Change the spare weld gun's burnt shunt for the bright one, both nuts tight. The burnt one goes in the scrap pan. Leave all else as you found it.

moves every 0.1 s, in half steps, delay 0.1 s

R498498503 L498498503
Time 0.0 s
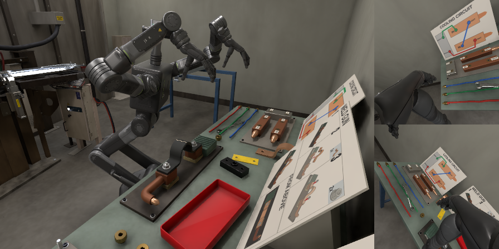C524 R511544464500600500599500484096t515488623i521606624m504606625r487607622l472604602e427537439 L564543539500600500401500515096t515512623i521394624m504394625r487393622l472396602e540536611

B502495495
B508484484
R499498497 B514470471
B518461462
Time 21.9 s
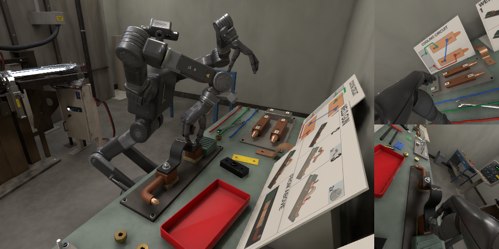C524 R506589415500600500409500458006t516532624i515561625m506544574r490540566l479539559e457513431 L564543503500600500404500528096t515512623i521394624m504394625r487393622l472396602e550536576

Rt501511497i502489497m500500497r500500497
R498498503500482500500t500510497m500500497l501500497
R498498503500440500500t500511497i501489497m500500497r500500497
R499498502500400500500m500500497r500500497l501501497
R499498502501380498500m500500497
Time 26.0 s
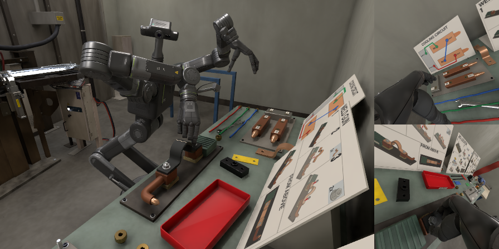C524 R505590415500600500494500400012t515528625i515567626m507544574r490541566l479539560e432521424 L564543502500600500404500528096t515512623i521394624m504394625r487393622l472396602e550536576

R499498502500624500500t500507500i500494500
R499498502500622500500
R499496502500598500500t500507500i500494500
R499496502500554500500t501501499i501493500
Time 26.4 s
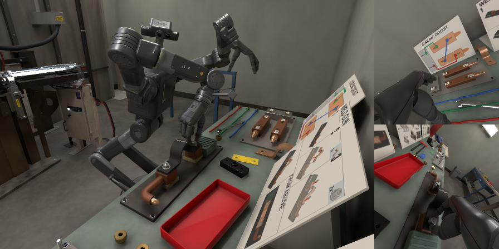C524 R506590415499600500422500437007t514531625i515562626m507544574r490541566l479539560e453513430 L564543503500600500404500528096t515512623i521394624m504394625r487393622l472396602e550536576

Rt501506498i501494498
Rt502510497i502491497m500500498r500500498l500500498
R498498503t502515495i502488495m500500497r500500497l500500497
Rt502515496m500500497
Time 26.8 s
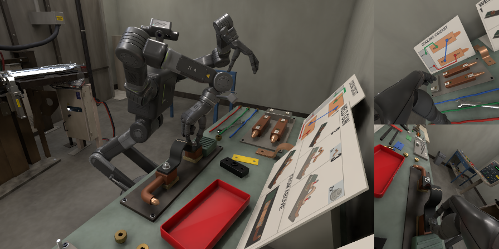C524 R505589415499600500409500458005t514532625i516560626m507544573r490541565l479539559e457513430 L564543503500600500404500528096t515512623i521394624m504394625r487393622l472396602e550536576

Rt502514496i501489496m500500497r500500497l501500497
Rm500500497r500500497
Rm500500497l501501498
Rm500500497r499500497l500500498
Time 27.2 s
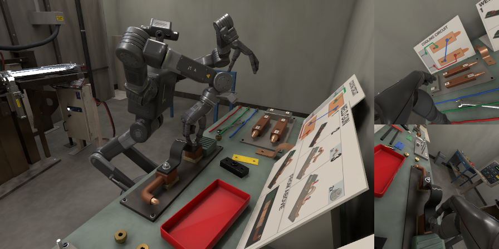C524 R506590415499600500410500457004t514533625i516560625m507544569r491540561l479539555e457513430 L564543503500600500404500528096t515512623i521394624m504394625r487393622l472396602e550536576

R496496502
Rm500500497r500501497l500500498
hold
Rm500500497l500501498
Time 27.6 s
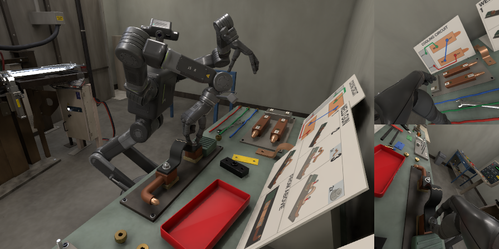C524 R506590415500600500410500457004t515533625i516560625m507544566r490541558l479539553e457513430 L564543503500600500404500528096t515512623i521394624m504394625r487393622l472396602e550536576

hold
R496496502500494500500m500501498r499501499l500501499
R496496502500456500500
R496496502500412500500
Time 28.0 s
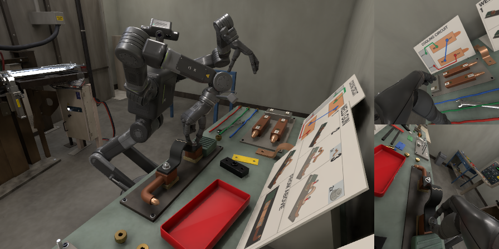C524 R505590415500600500411500455004t515533625i516560625m507545563r490542556l478541551e456513430 L564543503500600500404500528096t515512623i521394624m504394625r487393622l472396602e550536576

R496496502498382499500
R496496502499376497500
R497496501500376500500t499513496r500501499l500501500
R499496502500376500500e379576466
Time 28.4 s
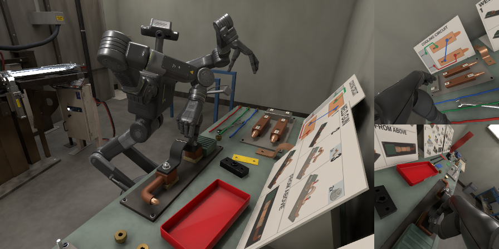C524 R505589415500600501465501406004t517533625i516560625m507545562r490542556l478541551e442516427 L564543503500600500404500528096t515512623i521394624m504394625r487393622l472396602e550536576

R501496503497378501500e379564485
R500496504498382499500e383548506
R498496506498388499500e394540518
R498496506500390500500
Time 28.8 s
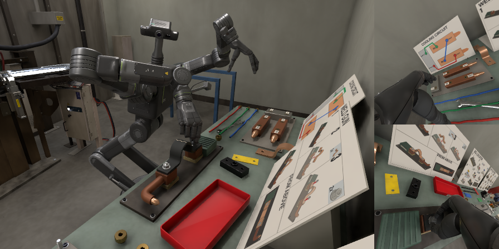C524 R505589415500600500542501409004t516534625i515561626m507545562r490543556l478542551e420527424 L564543502500600500404500528096t515512623i521394624m504394625r487393622l472396602e550536576

R500498504500394500500t497511497i502487496
R500498504501398498500
R498496503499404497500e467554496
R498496503499404497500t501509497
